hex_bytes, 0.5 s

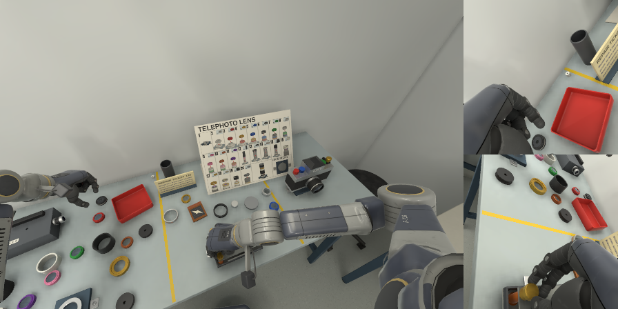R -33 627 193, 0 100 2, -98 0 19, 5, tips 12 38 123, 26 62 127, 6 54 125, -10 43 56, -22 42 51. L -445 509 320, 0 100 0, -6 0 -100, 21, tips 15 -22 125, 15 -72 126, 6 -44 74, -10 -40 66, -21 -39 60. Base. Camera 702, 0 71 71, 100 0 0

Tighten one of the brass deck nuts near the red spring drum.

7EB8107F68017F480EFF77B17DD82D81584A84F7F17467908008008008008008007F07FB809800800800C778008008008008008008008008008008008008008008007FF801803
